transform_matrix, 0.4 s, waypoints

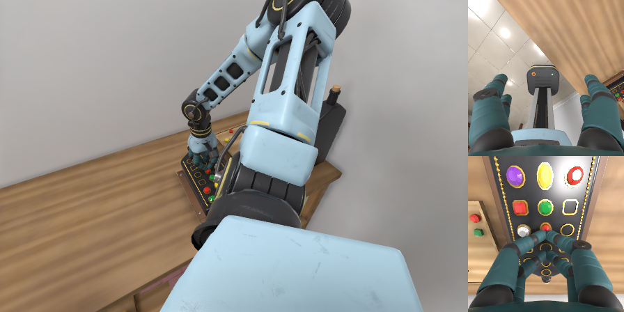R 264 -509 81, 4 -4 -100, 74 68 0, 0, tips 19 -6 131, 19 6 131, -19 6 131, -19 -6 131. L 444 -35 348, 0 0 -100, 0 -100 0, 112, tips 19 66 131, 19 -66 131, -19 -66 131, -19 66 131. Base. Head -77 44. Camera 69 -79 566, 16 -70 -70, -98 -22 0
right matrix: -0.674 0.737 0.039 0.264 0.737 0.675 -0.035 -0.509 -0.052 0.005 -0.999 0.081; gripper: 0.000; thumb: 0.019 -0.006 0.131; index: 0.019 0.006 0.131; middle: -0.019 0.006 0.131; ring: -0.019 -0.006 0.131
left matrix: 1.000 0.000 0.000 0.444 0.000 -1.000 0.000 -0.035 0.000 0.000 -1.000 0.348; gripper: 0.112; thumb: 0.019 0.066 0.131; index: 0.019 -0.066 0.131; middle: -0.019 -0.066 0.131; ring: -0.019 0.066 0.131
base: 0.000 0.000 0.000
head: -1.351 0.775

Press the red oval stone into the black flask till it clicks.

right matrix: -0.675 0.737 0.039 0.257 0.736 0.676 -0.037 -0.521 -0.054 0.004 -0.999 0.091; thumb: 0.019 -0.009 0.131; index: 0.019 0.007 0.130; middle: -0.019 0.008 0.130; ring: -0.019 -0.008 0.130
left matrix: 1.000 0.000 -0.001 0.445 0.000 -1.000 0.001 -0.037 -0.001 -0.001 -1.000 0.347
base: 0.000 0.000 0.001
head: -1.349 0.776
